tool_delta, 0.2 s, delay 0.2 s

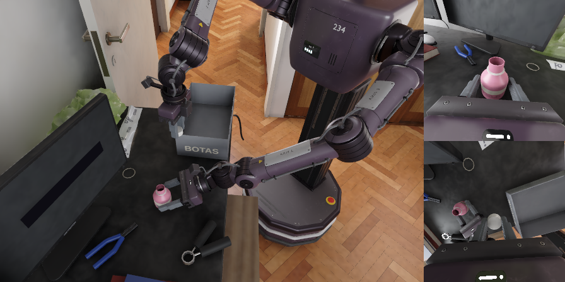R -99 620 631, 0 100 0, 38 0 93, 31. L -149 784 496, -92 35 -18, -19 0 98, 63. Camera 813, 1 73 69, 100 -1 0

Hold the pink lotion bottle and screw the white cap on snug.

R500500500500500500490 L503501499500500500481
